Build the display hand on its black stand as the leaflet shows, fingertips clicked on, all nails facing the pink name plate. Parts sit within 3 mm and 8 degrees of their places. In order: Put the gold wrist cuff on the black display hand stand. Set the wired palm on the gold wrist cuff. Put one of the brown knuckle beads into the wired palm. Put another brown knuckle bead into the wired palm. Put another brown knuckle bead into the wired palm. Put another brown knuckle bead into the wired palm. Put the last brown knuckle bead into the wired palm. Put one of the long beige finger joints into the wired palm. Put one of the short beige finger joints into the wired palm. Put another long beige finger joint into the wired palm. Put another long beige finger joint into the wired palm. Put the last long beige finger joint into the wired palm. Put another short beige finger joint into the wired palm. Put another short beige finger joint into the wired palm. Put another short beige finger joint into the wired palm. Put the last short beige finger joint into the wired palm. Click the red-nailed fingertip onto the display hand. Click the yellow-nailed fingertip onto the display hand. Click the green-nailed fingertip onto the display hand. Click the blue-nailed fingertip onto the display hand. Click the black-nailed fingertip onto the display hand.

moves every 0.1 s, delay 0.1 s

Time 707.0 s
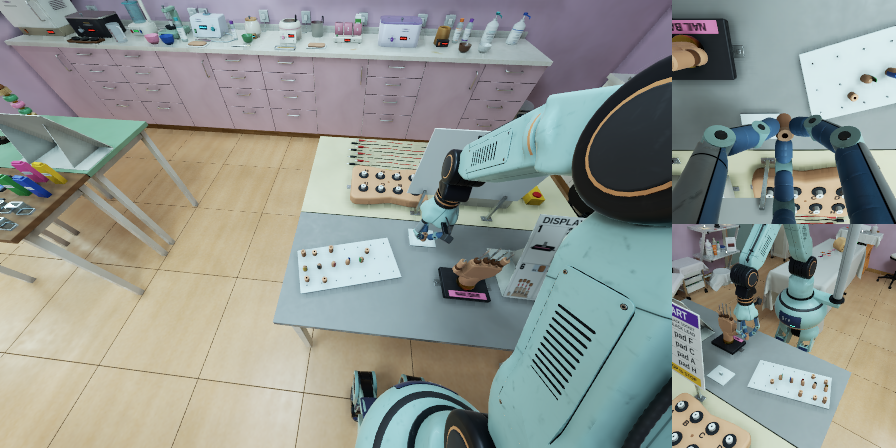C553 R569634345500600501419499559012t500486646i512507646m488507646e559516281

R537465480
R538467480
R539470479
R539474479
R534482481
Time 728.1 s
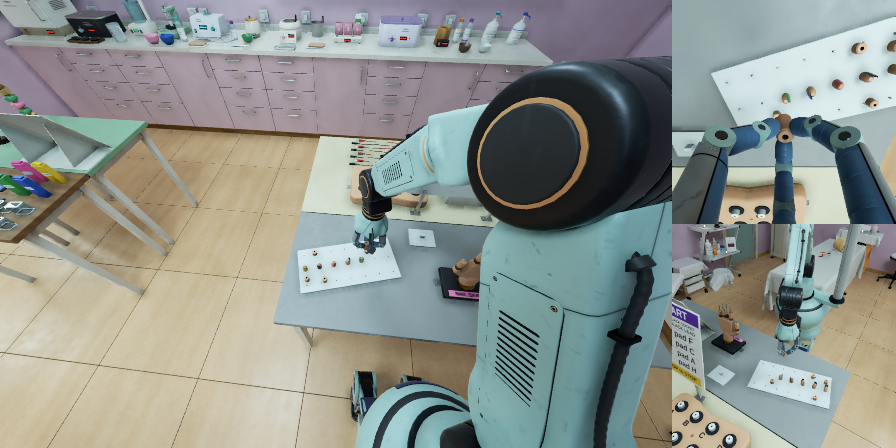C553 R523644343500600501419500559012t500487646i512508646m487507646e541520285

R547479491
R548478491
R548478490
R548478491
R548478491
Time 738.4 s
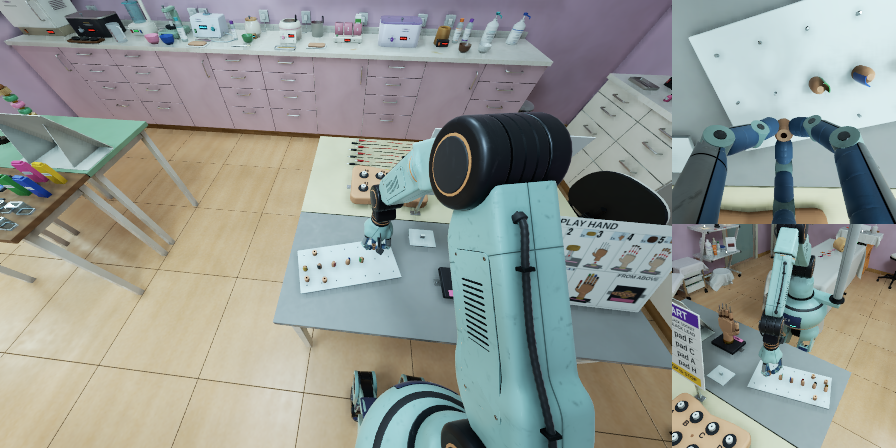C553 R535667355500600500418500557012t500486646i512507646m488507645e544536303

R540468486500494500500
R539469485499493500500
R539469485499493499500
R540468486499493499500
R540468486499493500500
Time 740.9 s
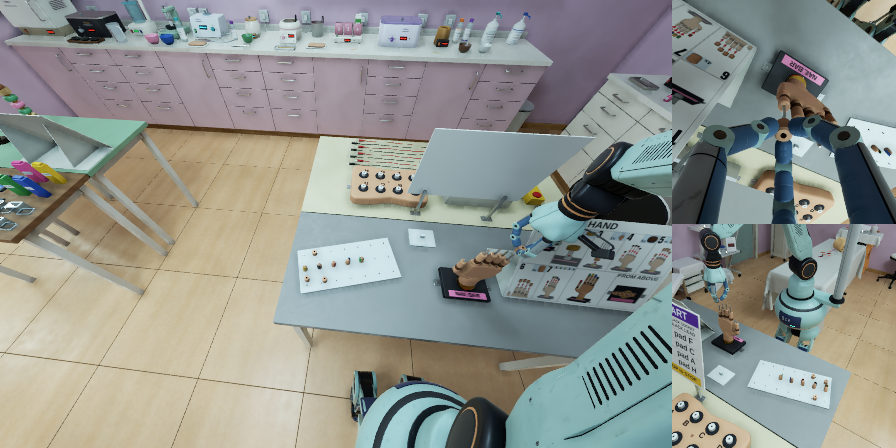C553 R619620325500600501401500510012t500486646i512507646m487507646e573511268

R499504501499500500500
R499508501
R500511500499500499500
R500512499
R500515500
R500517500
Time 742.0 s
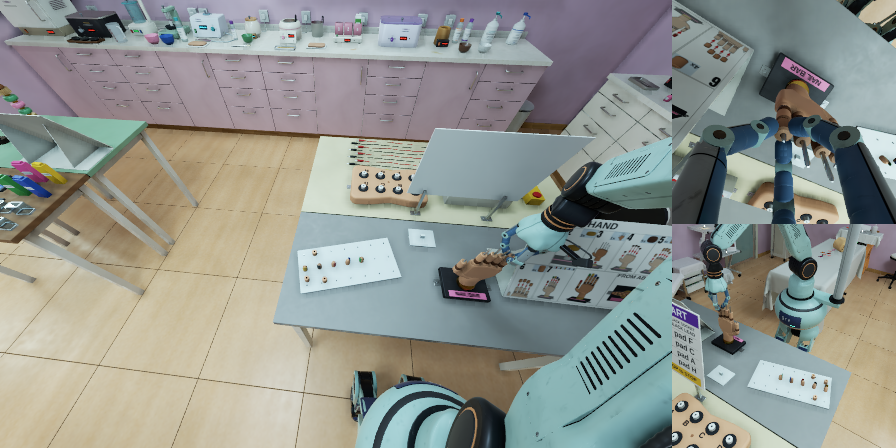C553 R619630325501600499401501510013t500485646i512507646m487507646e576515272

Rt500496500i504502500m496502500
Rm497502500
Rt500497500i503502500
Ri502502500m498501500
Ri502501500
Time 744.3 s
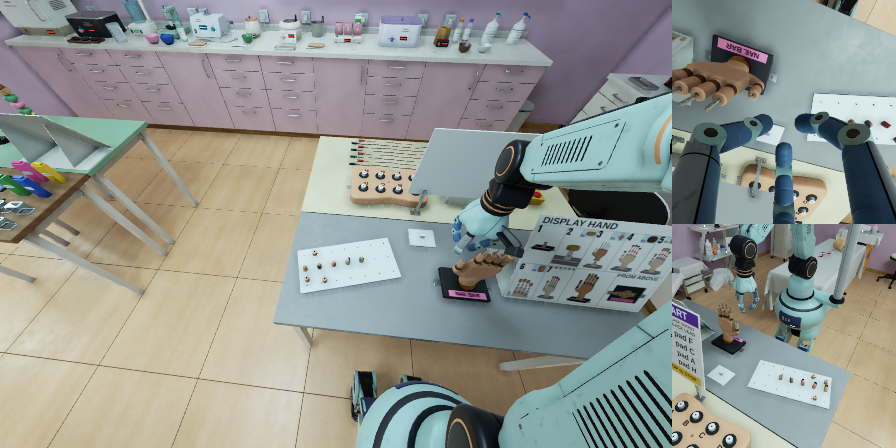C553 R578620327502600499405502532027t500479646i518510646m481511647e558506260

R453526501500510501500
R455527502500510501500
R455527502501510501500
R455527501501510501500
R454528501500510501500
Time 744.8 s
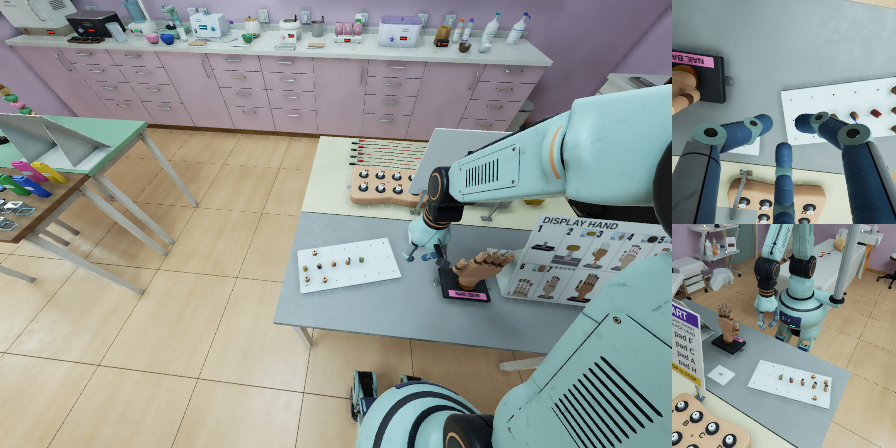C553 R553633327501600499413501548027t500479646i518510646m481511647e553509267

R454527502500510501500
R454527502501510501500
R454527502501509501500
R455527502500509501500
R455528502500509501500
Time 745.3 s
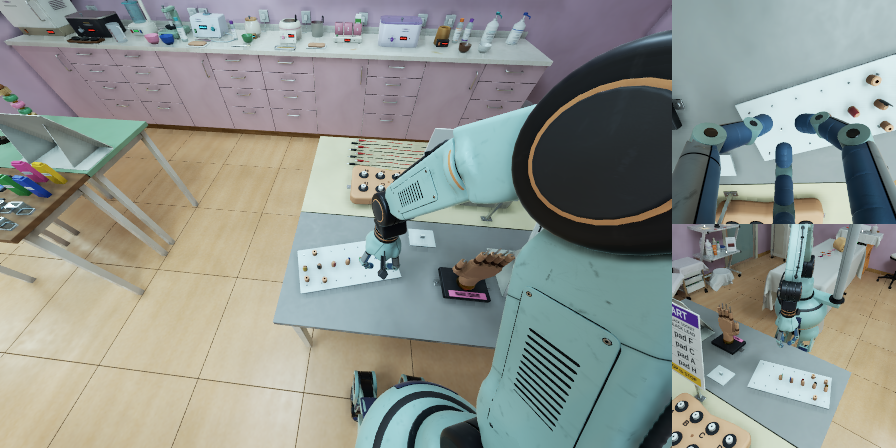C553 R528648328501600500423501564027t500479646i518510646m481511647e543516279

R454528502501508501500
R454527502501507501500
R456526502500506501500
R458525501500506501500
R465521501501505501500
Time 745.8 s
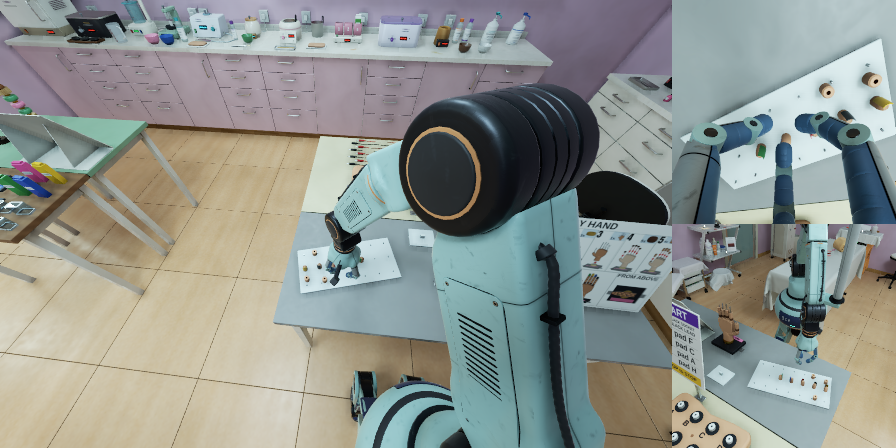C553 R503662329501600500433501574027t500479646i518510646m481511647e528527290

R472517501501503501500
R481512501
R489507501
R495503500
hold
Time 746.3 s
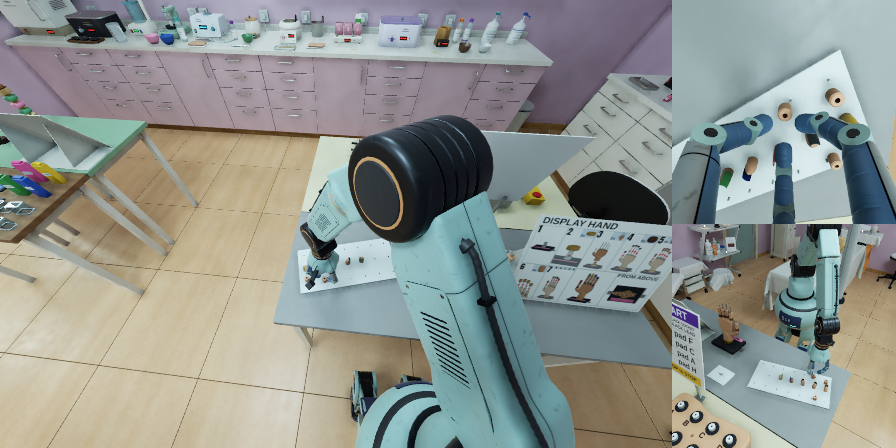C553 R490670329500600500437500577027t500479646i518510646m481511647e519534293

R500500500
hold
hold
R501504500
R501508499499501500500
R501514499
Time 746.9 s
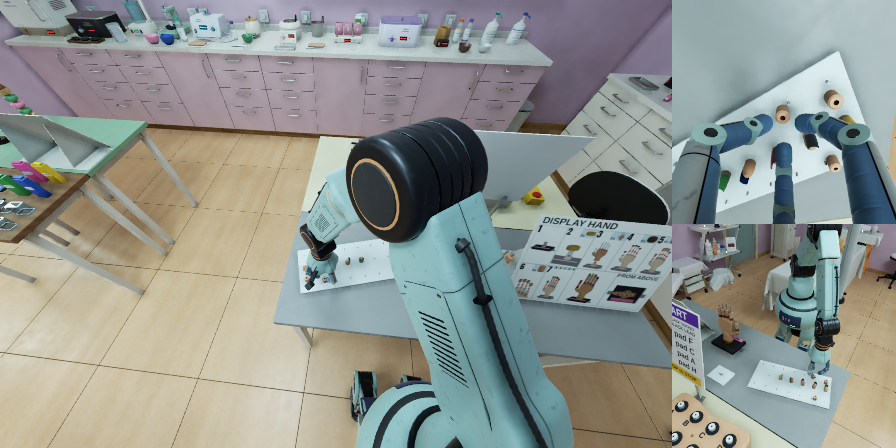C553 R489672329500600500437500578027t500479646i518510646m481511647e518535294

R501517499
R500514500
R500509500
hold
hold
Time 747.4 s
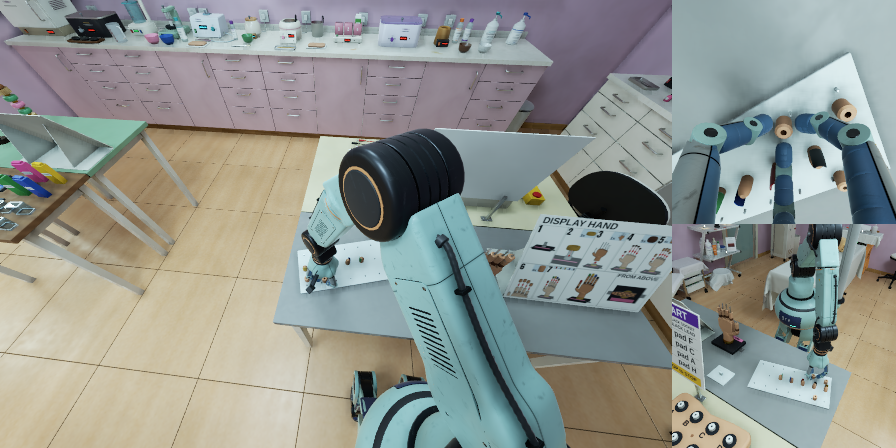C553 R489678329500600499437500578027t500479646i518510646m481511647e516540297

Rt500504501i496498501m505497500
hold
R500501500t500504500i496498500m505497500
Rt500505500i495497500m505497500
Rt500504498i495497497m505497497
Rt500503500i497498500m502499500
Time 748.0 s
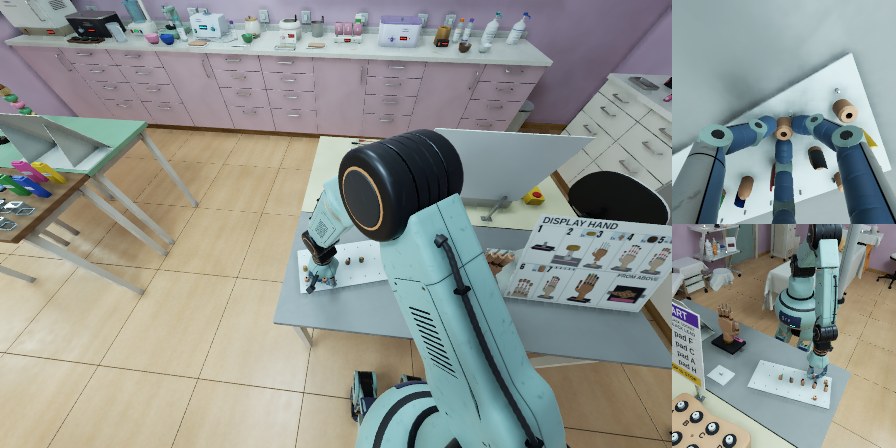C553 R489678329500600500437500578017t500483647i515508647m486508647e516540297

Rt500503498i495497497m505497497
Rt500506497i492495496m509495496
Rt500508496i489494494m512493494
Rt500508496i489494494
Rt500508496i488494494m511494494
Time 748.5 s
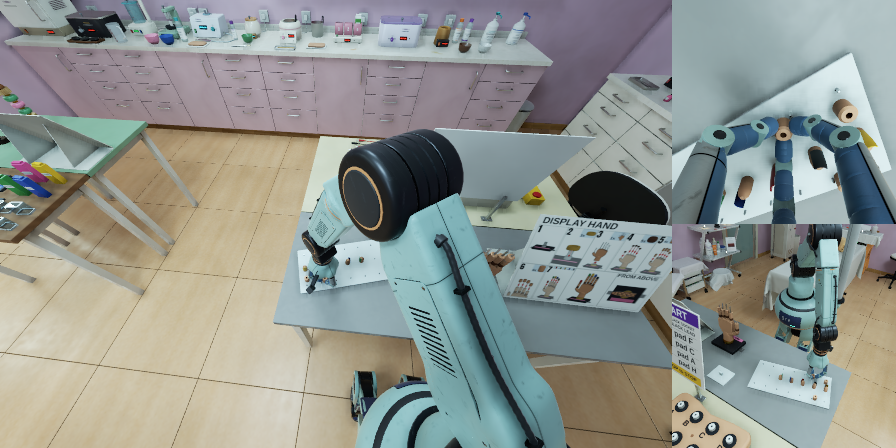C553 R489678329500600500437500578013t500485646i513507647m488507646e516540297

hold
hold
R500495500
R501489500
R507481499
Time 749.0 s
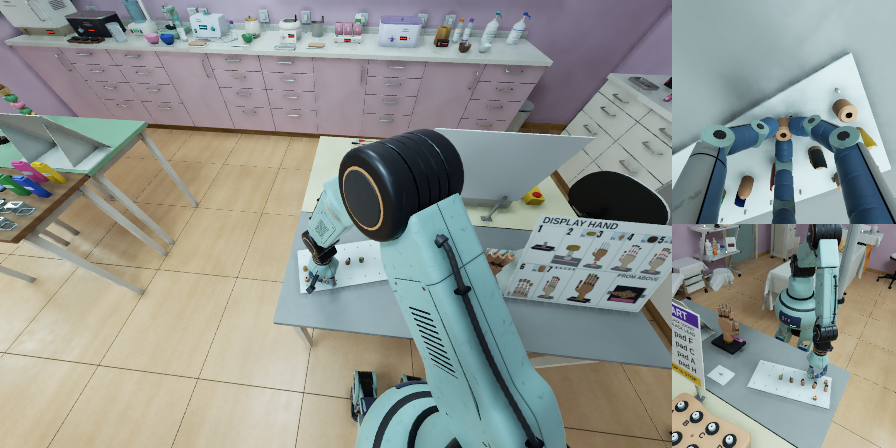C553 R489678329500600500437500578012t500485646i512507646m488507647e517539297

R516476499500499500500
R529475500500498500500
R539477500500498500500
R545477499500497500500
R546477499500497499500t500509496i488494493m512492493
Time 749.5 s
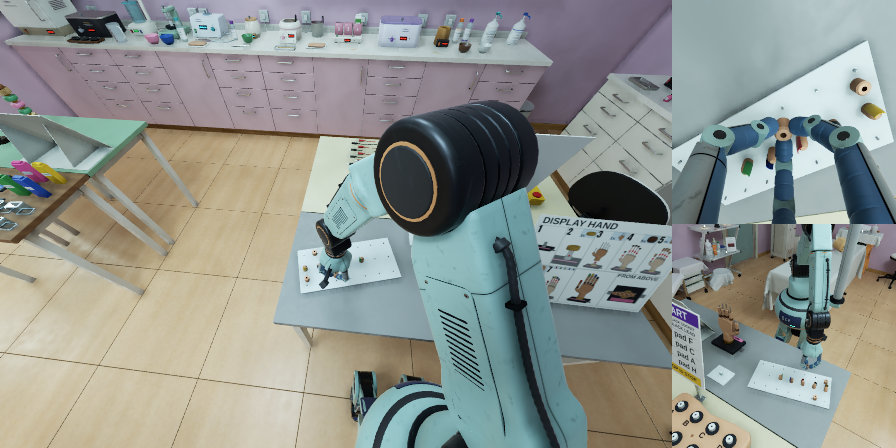C553 R501666329499600500436500577012t500485646i512507646m488507647e526529292

R546476499500497499500
R547476499500497499500
R546477499499497499500m512493493
R546477499499496499500
R546477499500496500500
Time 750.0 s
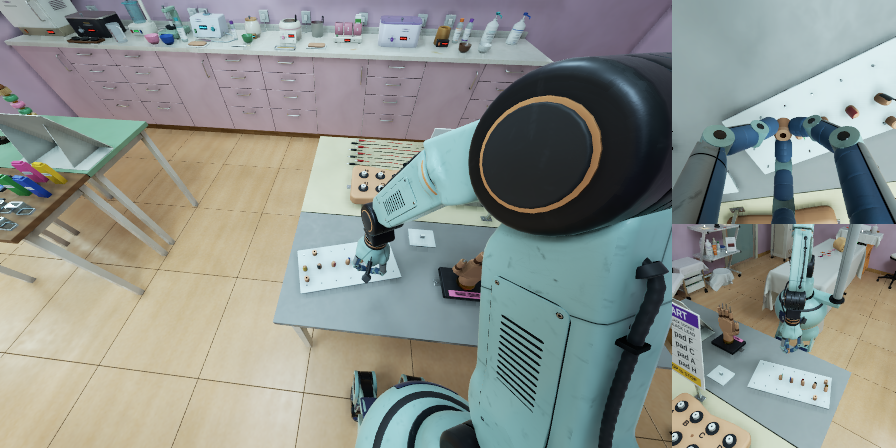C553 R527653328500600500431500573012t500485646i512507646m488506647e542518283

R546476499500496500500
R547476499500496499500
R547477499500496499500
R547477499499496499500
R546476499499496499500
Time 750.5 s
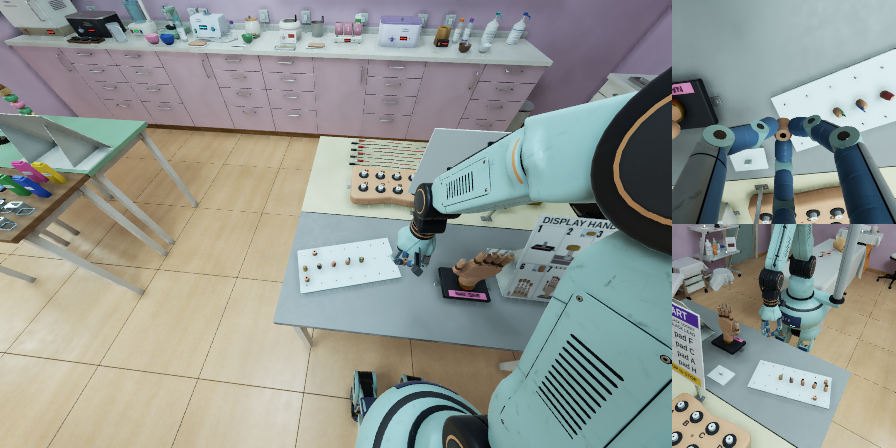C553 R549641328499600501426499568012t500485646i512507646m488506646e553511272

R547476500500496499500
R547476500500497499500
R546477500500497499500
R546477500500497499500
R546478500499497499500
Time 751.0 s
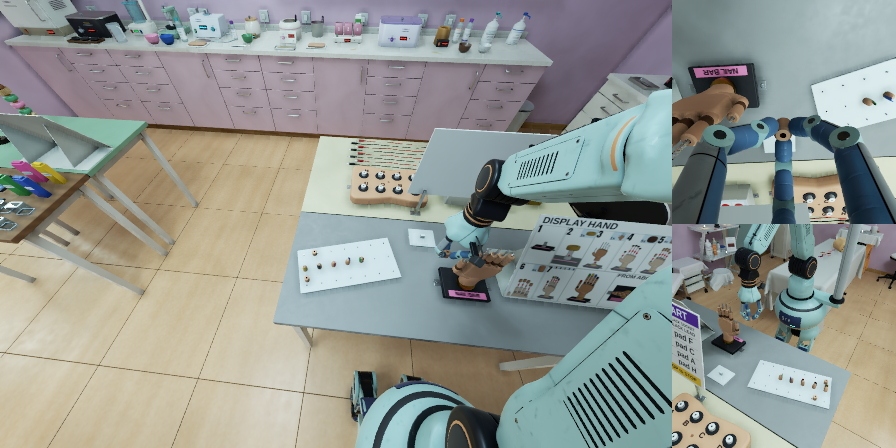C553 R575628327499600500422499562012t500485646i512507646m488506646e559508264

R543479500499498499500
R537482500500499499500
R529486499500499499500
R519491499
R511495500
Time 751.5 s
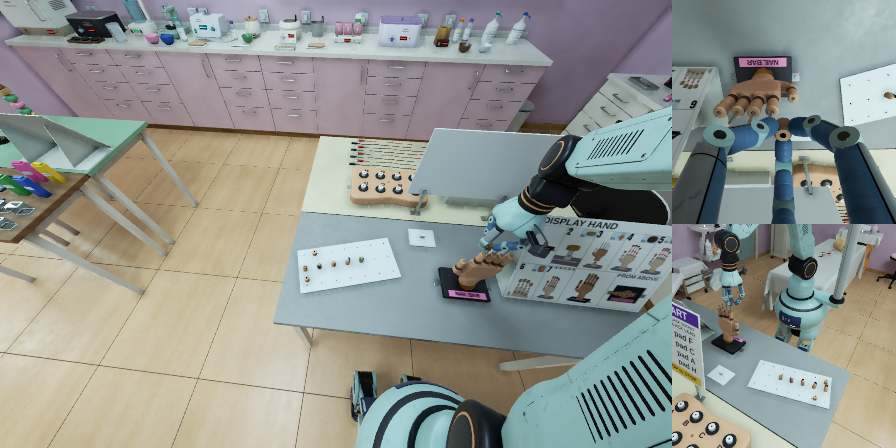C553 R599616327499600500419499559012t500485646i512507646m488506646e564508262

R505497501i489493494
hold
R500500500
hold
R500501500
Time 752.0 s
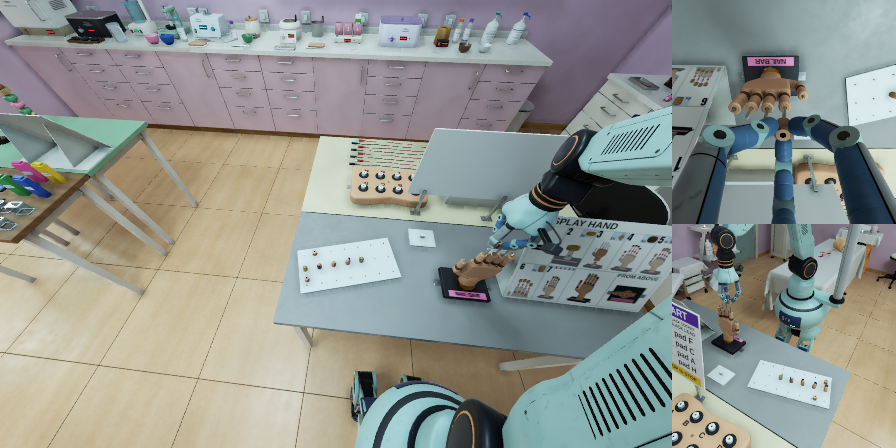C553 R602615327500600500419500559012t500485646i512506646m488506646e565508262

R499504501501500499500
R499508502
R499510501
R500512501
R500515500501500500500
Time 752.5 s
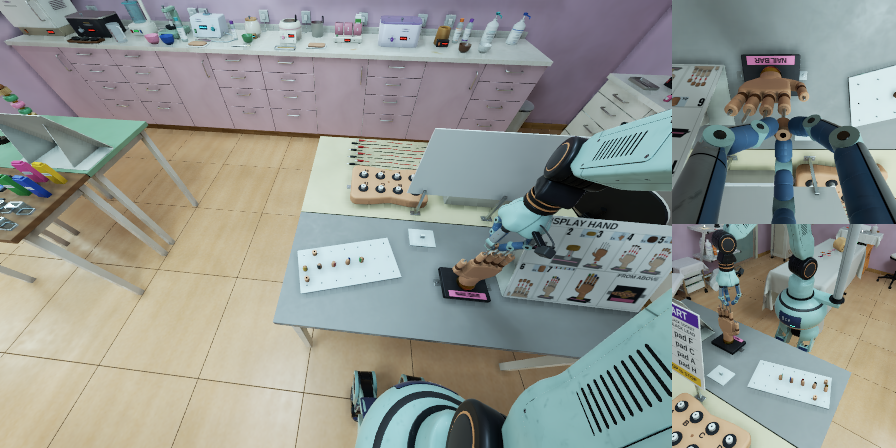C553 R601618327501600501419500559012t500485646i512506646m488506646e565508263

R500517500
R500514500
R500510500t500507497i492496496m509494495
R500506500t500502499i497499499m503498499
Rt500499500i501500500m499501500
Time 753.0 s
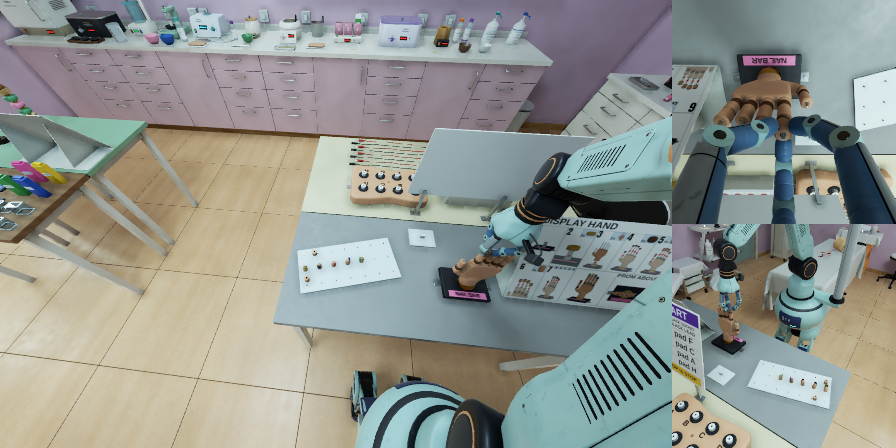C553 R601626327501600502419500559012t500485646i512506646m488506646e567510267

Rt500497500i503501500m497502500
Rt500495500i504502500m496502500
Rt500494500i505504500m494503500
Rt500497500i504503500m496503500
Ri502502500
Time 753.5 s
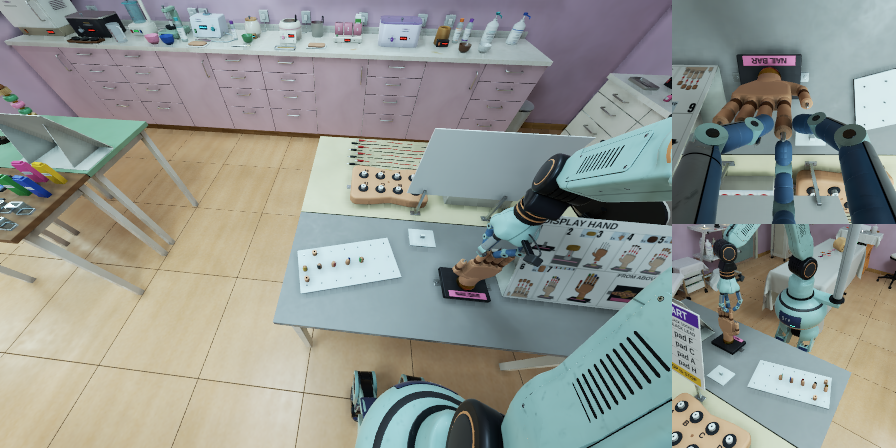C553 R601626327501600502419500559022t500480646i516509647m484509647e567510267

Rm499501500
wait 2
R500495500
R499488500
R496480500
R492477502
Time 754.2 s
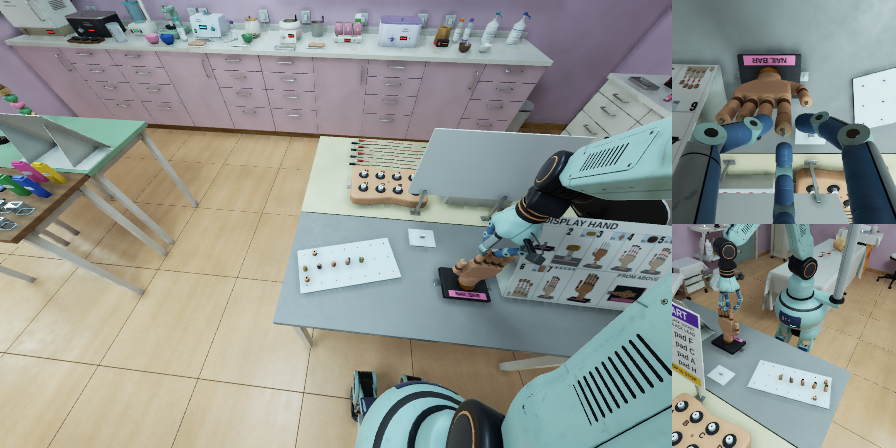C553 R601623327501600502419500559027t500479646i518510647m481511647e566509266

R482487505
R472501507
R462513509
R455520511
R452522511
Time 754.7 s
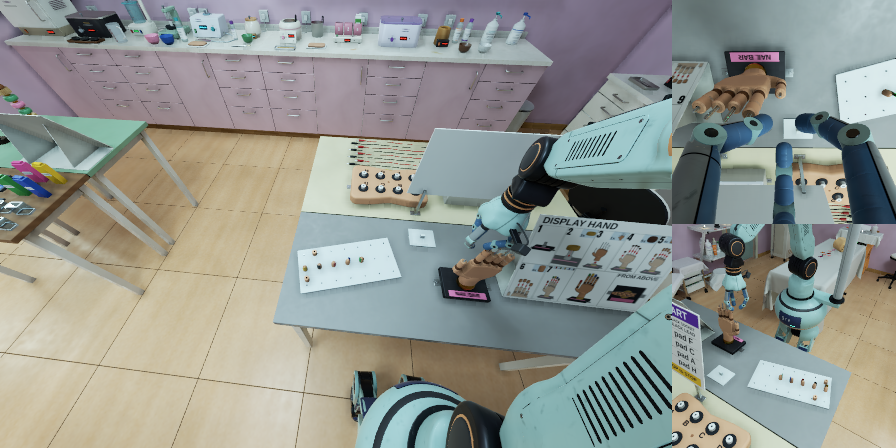C553 R589620330501600502419500559027t500479646i518510647m481511647e562508263

R451522511500500501500
R451522511
R452522511
R452522511500500501500
R452523512
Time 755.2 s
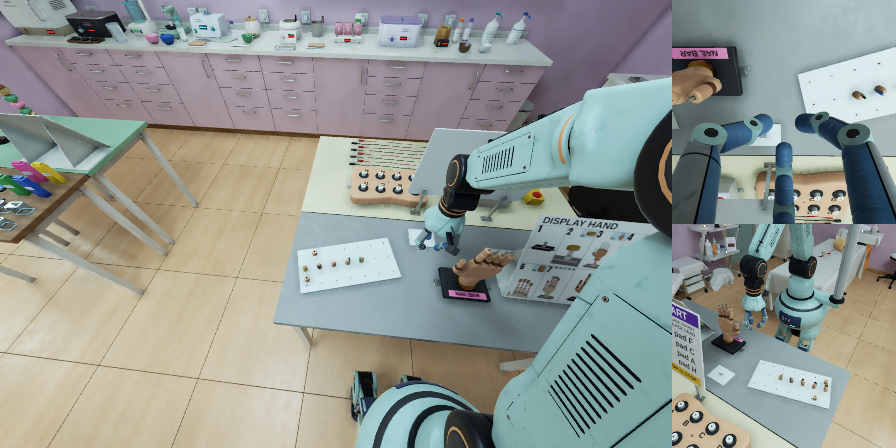C553 R565631335501600501419500559027t500479646i518510647m481511647e556511272

R452522512
R451523512500500501500
R452522511
R451523511
R452522511
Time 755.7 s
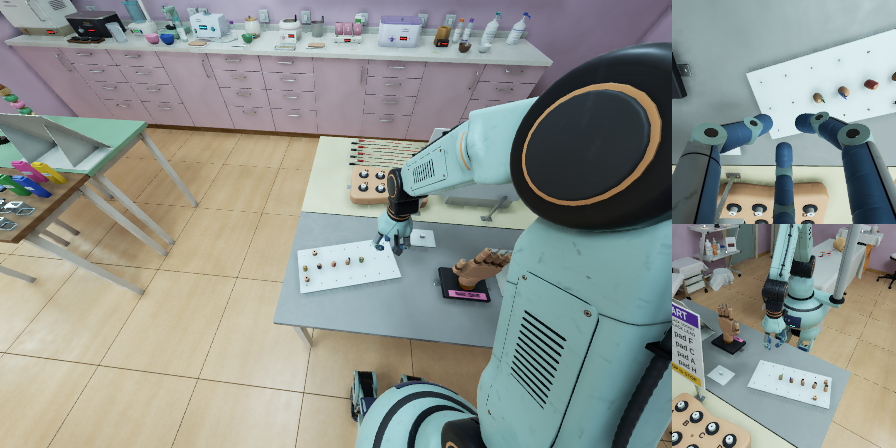C553 R536644342501600500419501559027t500479646i518510647m481511647e547518284

R452522512
R451523512
R452523511500500501500
R452522511
R452522512
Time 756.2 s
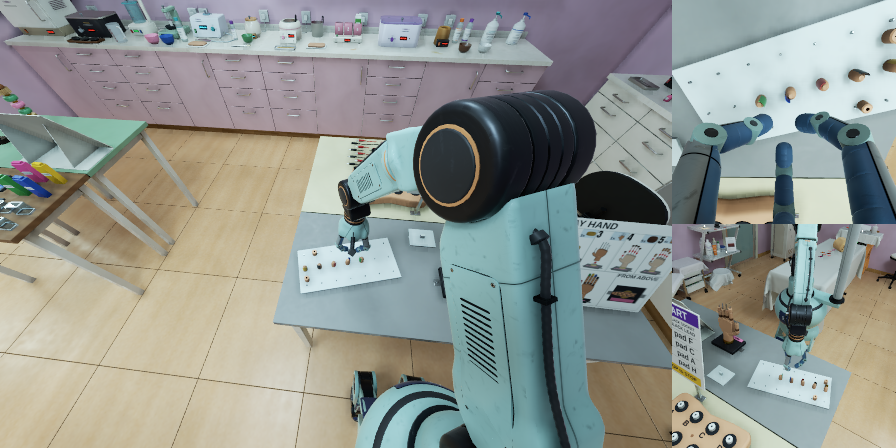C553 R510656348501600500419501559027t500479646i518510647m481511647e533530295

R453522511
R456521510
R462518509
R469514508
R479509505
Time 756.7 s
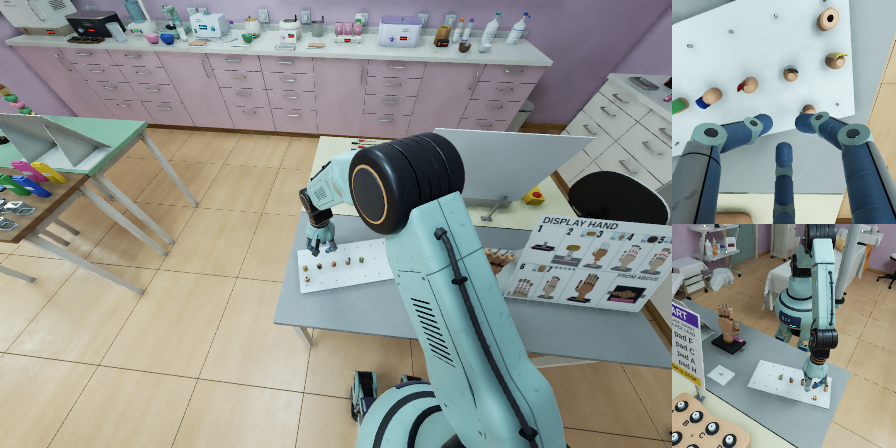C553 R487667353501600500419501559027t500479646i518510647m481511647e518544301

R488506503
R495503501
R499501501
hold
hold
R500504500
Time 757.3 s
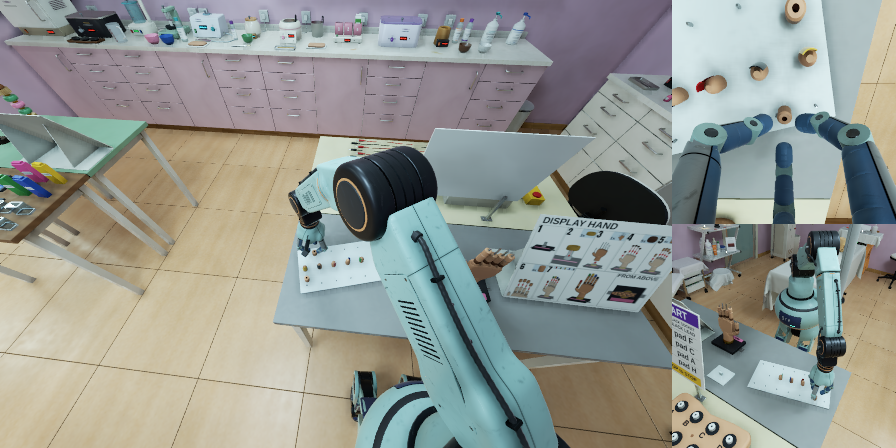C553 R479671355500600500419500559027t500479646i518510647m481511647e514549303

R499508500
R499513500
R500516500
R501515500
R500509500
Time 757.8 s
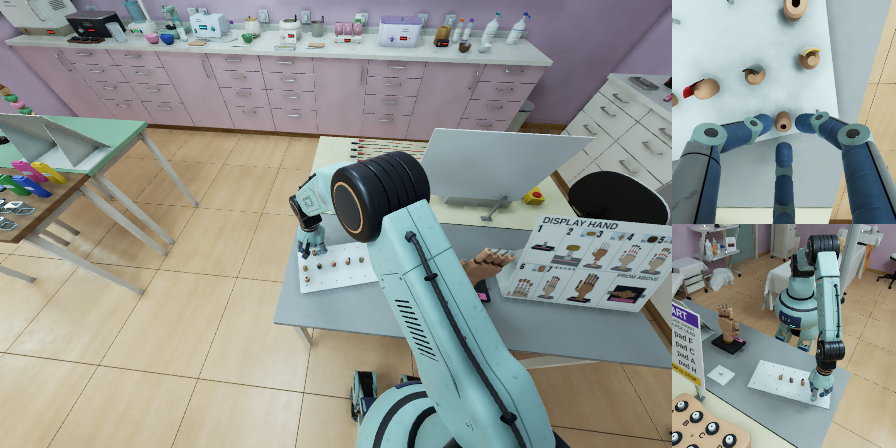C553 R479676355500600500419500559027t500479646i518510647m481511647e513552304

R500504500
hold
hold
Rt500505500i496498500m505497500
hold
R500501500i496498500
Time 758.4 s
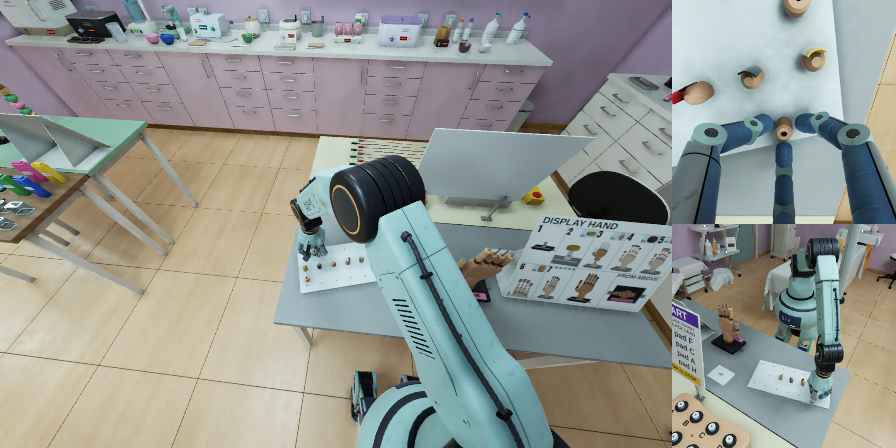C553 R479678355500600500419500559025t500480646i518510647m482510647e513554305

Rt500505500i495497500m504497500
R500500500t500502499i496498498m504498498
Rt500506498i492496496m508495496
Rt500509496i489493493m512493493
Rt500509496i489493494
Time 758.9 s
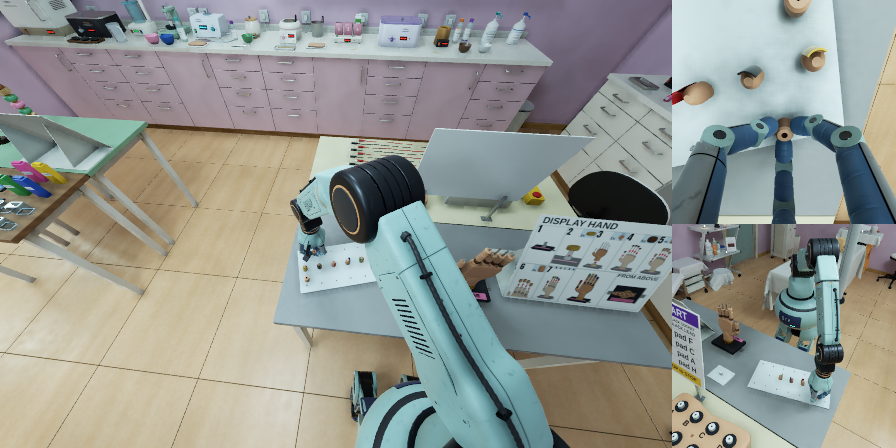C553 R479678355500600500419500559014t500485646i513508646m487507646e513554305

hold
hold
R500495500
R501488499m511495494
R508481498
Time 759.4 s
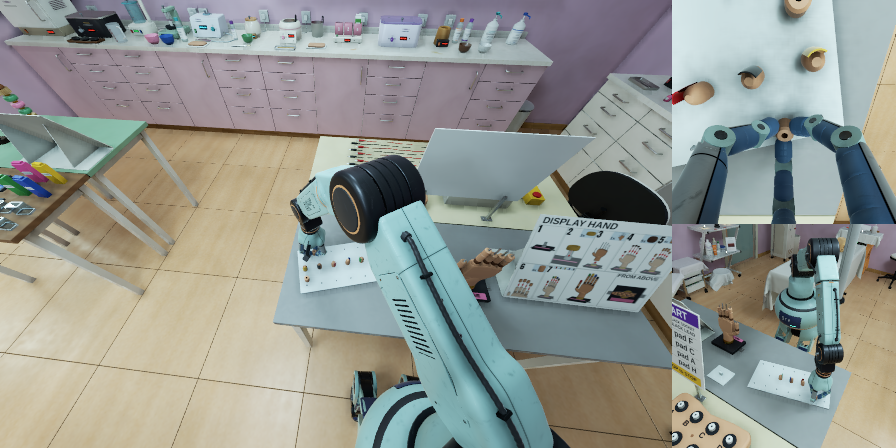C553 R479678355500600500419500559012t500486646i513507646m488506646e513553305

R517477496499499500500
R530475494
R541476491
R547476490
R547476489
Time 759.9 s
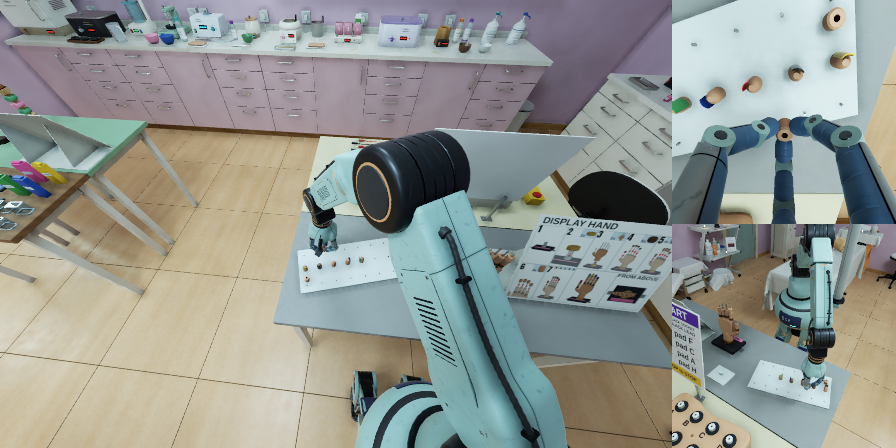C553 R491665352500600500419500558012t500486646i513507646m488507646e522541300

R547476489
R547476490
R548476490
R547476489
R547476489
